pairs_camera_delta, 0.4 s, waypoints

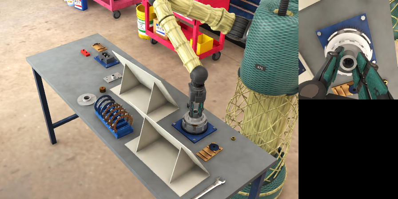R 243 61 1833, 1 79 62, 100 -4 3, 31. Camera 1301, -1 -79 -62

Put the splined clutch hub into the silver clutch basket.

position x=+2 y=+15 z=+12 grip=-8
